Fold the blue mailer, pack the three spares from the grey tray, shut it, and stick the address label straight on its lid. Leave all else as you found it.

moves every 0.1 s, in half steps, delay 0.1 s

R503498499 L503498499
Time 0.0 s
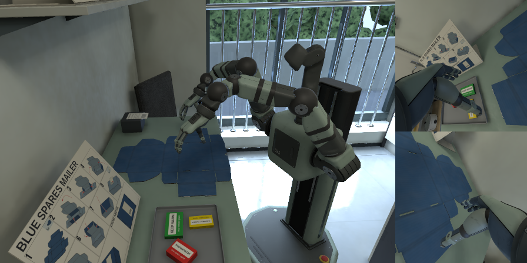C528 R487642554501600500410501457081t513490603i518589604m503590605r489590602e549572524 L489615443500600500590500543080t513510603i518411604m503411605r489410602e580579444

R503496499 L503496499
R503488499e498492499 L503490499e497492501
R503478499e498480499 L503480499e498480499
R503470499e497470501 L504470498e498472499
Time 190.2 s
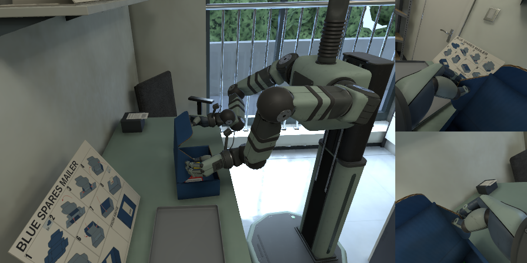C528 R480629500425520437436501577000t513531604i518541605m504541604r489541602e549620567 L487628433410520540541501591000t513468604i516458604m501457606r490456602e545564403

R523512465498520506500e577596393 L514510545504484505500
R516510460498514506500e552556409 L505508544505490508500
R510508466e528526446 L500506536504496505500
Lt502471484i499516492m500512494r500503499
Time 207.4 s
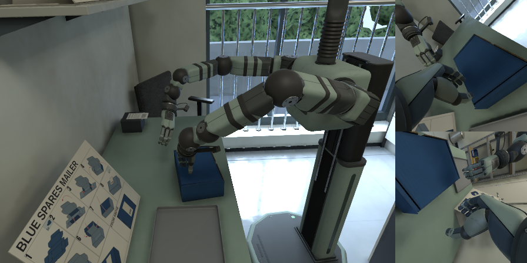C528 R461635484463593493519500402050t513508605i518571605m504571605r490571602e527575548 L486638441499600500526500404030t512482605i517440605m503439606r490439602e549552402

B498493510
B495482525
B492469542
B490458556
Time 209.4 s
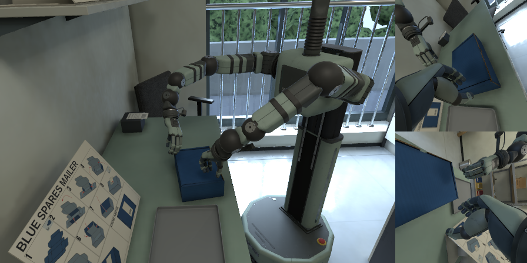C528 R470635466468593481551500414050t513508605i518571605m504571605r490571602e510575549 L508639434500600500558500418030t512482605i517440605m503439606r490439602e581552419

R503498502t500497501i499504501m500493498r500497499
Rt500490500i498511500m500476486r500484493
Rt500485499i496513499m501468470r501466477
Rt500485498i496514498m501474465r502466463
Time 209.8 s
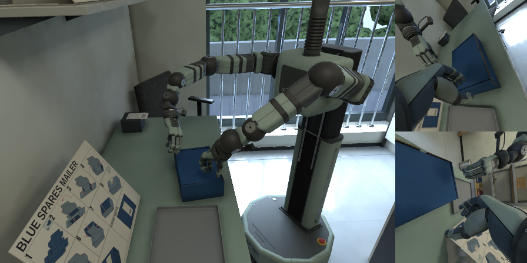C528 R470635466468593481551500414051t512503605i516577606m503556598r490562599e510575549 L508639434500600500558500418030t512482605i517440605m503439606r490439602e581552419

Rm501487473r502478463
hold
Rm501498494
Rm501500496r500500495
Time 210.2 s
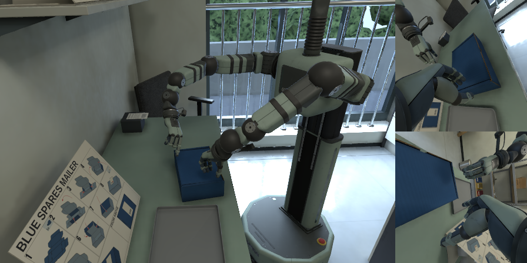C528 R470635466468593481551500414060t512490603i513589604m505536566r492533559e510575549 L508639434500600500558500418030t512482605i517440605m503439606r490439602e581552419

R497500519496506500500t500507501i500498501r500501497
R482504560486522496500t500511501i500494501m500501498
R470506597477538492500t500513501i500491501
R465506616472544491500t500512501i500490501
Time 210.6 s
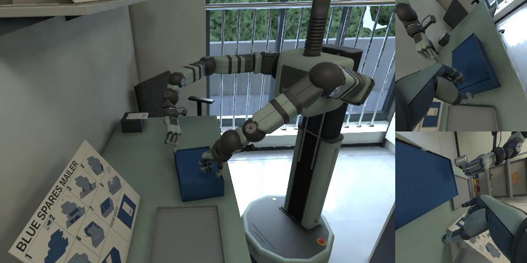C528 R467636474468592479541493409050t513498604i513585605m505536563r492534556e509577557 L509639434500600501558501418030t512482605i517440605m503439606r490439602e581552419

R464504615469542492500t500512500i500490500e524548628
R465504609471542493500t500512500i500489500e532542612
R466506607474542493500t500512500i500489500e538536596
R467506605472542491500t500504500i500489500
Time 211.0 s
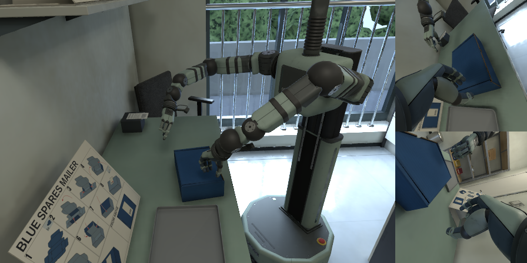C528 R459637498465589470510472405030t512511605i513572605m505537563r492534556e513586586 L508638435500600500558500418030t512482605i517440605m503439606r490439602e581552419

R465508609472542491500t500501500i500495500
R465508609472542491500t500501500i500495500
R465506609472542491500t500502500i499496500
R469508606472544491500t500500499i500499500
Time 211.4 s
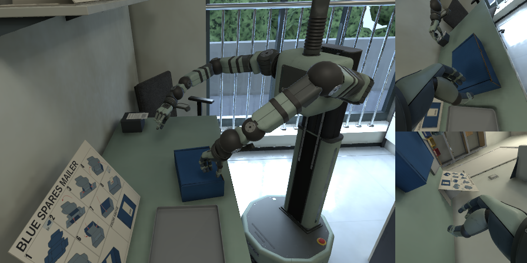C528 R451638521461585464478453414022t512515605i513564605m505537563r492534556e523590604 L508638434500600500558500418030t512482605i517440605m503439606r490439602e581552419

R473510604474542493500t501507499i501493499m500500499r500500499
R477512605474542493500t500502500i500499500m499500500
R481514602474540493500t500505499i500494499m500500499
R484518602474542493500t499499500i499502500m500500501e526510522
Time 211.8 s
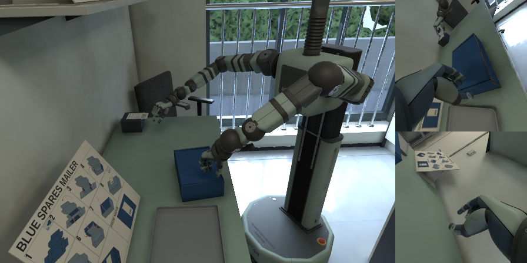C528 R444641544454580461451441436016t513519604i513559605m505536562r492534555e532590613 L508638434500600500558500418030t512482605i517440605m503439606r490439602e581552419

R485520600476540494500t500499500r500500501e522512517
R488520599476540494500m500500501
R487518601474542493500
R489518598474540493500
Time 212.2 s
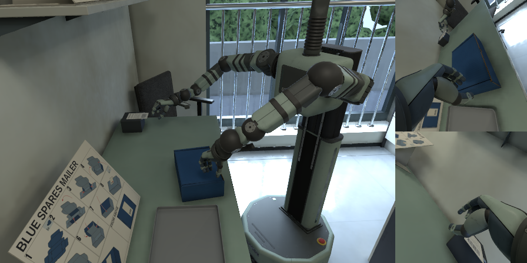C528 R440645566447576461432435466017t513519604i513561605m505536563r492534556e537591618 L508638434500600500558500418030t512482605i517440605m503439606r490439602e581552419

R486520591476538494500
R472522572482530495500
R462522544488520497500
R456518519
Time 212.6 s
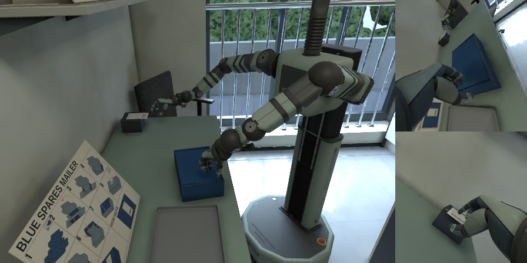C528 R435650584441572463424435494018t513518604i513561605m505536563r492534556e538594618 L508638434500600500558500418030t512482605i517440605m503439606r490439602e581552419

R462512504
R479504499
hold
hold
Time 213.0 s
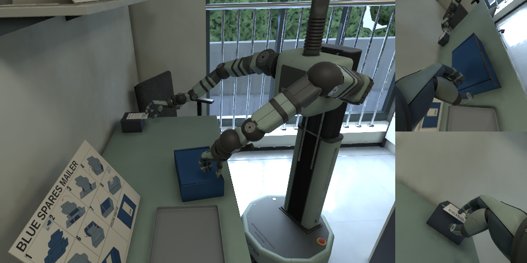C528 R428653585441572463423436497018t513518604i513561605m505536563r492534556e534600612 L508639434500600500558500418030t512482605i517440605m503439606r490439602e581552419

hold
hold
R487500499t500501500
R473500497500502500500t500504500i500497500
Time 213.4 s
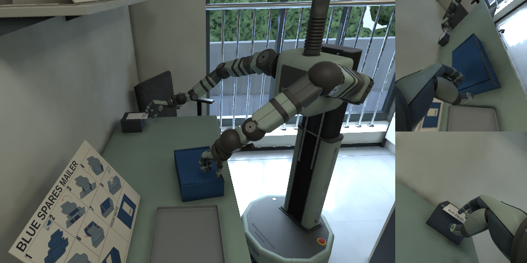C528 R428653585441572464423436497018t513518604i513561605m505536563r492534556e534599612 L508638434500600500558500418030t512482605i517440605m503439606r490439602e581552419

R470500495i500496500
R473496497t500504500
R484494499500500500500t500503500i500496500
R496492500t500503500i500496500
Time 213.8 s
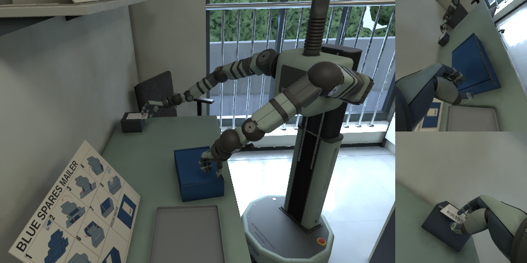C528 R421653585441572464423436498012t513522604i513558605m505536563r492534556e530603607 L508639434500600500558500418030t512482605i517440605m503439606r490439602e581552419

Rt500503500
R503494499t500503500i500496500
Rt499503500i500496500
Rt499503500i500496500
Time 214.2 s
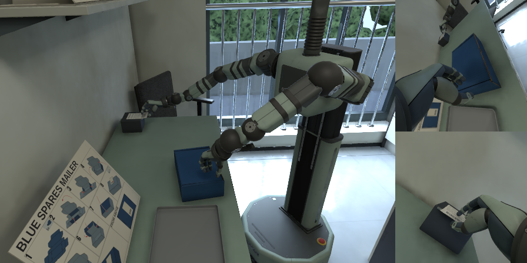C528 R421652585441572464423436498007t513526604i513554605m505536563r492534556e530603606 L508638434500600500558500418030t512482605i517440605m503439606r490439602e581552419

Rt500503500i501496500
Rt500504500i500496500
Ri500496500
Rt500504500i500496500
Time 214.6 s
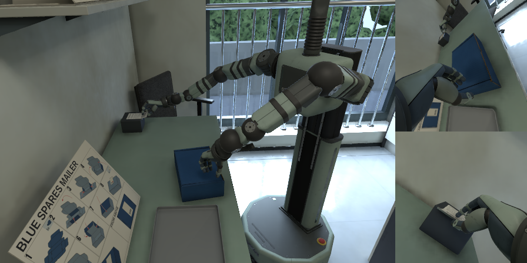C528 R421652585441572464423436498001t513529604i513549605m505536563r492534556e530603606 L508638434500600500558500418030t512482605i517440605m503439606r490439602e581552419

Rt500504500i501496500
Rt500504500i500497500
Rt500504500i500501500
Rt500501500i500497499
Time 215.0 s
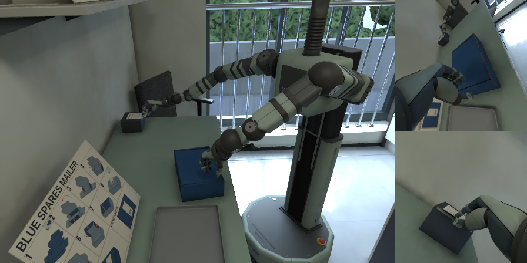C528 R421652585441572464423436498000t513532605i513547606m505536563r492534556e530603606 L508638434500600500558500418030t512482605i517440605m503439606r490439602e581552419

R499492497t501507497i502489496m500500498r500500498
R492478497t501514494i503481492m500500497
R487464499t502518492i504479491r500500497e496490500
R485450497i503482491m500500497e496486502
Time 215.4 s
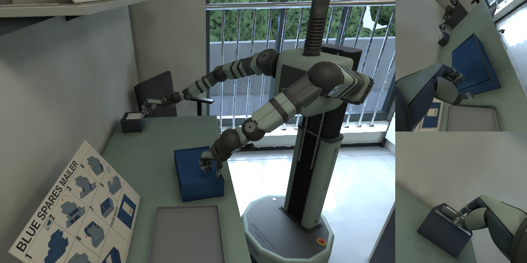C528 R419650585441572464423436498000t513535604i516544605m505536561r492534554e529602606 L508639434500600500558500418030t512482605i517440605m503439606r490439602e581552419

R489440498t501513494i501486493m500500497r500500498
R491428499t501507497i501492496r500500498
R504422500t501505498i501494498m500500497r500500498
R523416501r500500498
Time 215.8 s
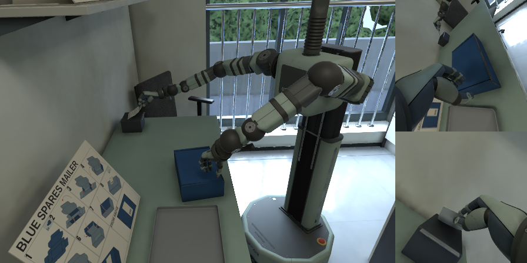C528 R416636584441572464423436498000t512535603i514543604m505537558r492534552e529596609 L508639434500600500558500418030t512482605i517440605m503439606r490439602e581552419

R529432500m500500497r500500498
R519464500t502507498i502492497r500500498
Rt502506498i501493497m500500498r500500498
Rm500501498r500501498
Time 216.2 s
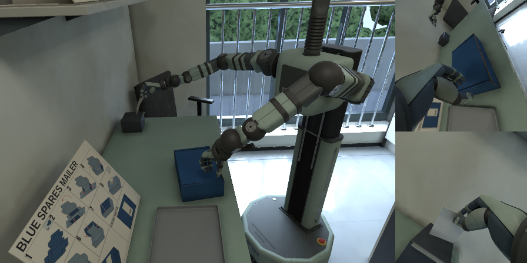C528 R420626585441572464423436498000t513535603i515543605m505537555r492534549e534588616 L509638434500600500558500418030t512482605i517440605m503439606r490439602e581552419

hold
hold
hold
R506494499i501494498r500501499
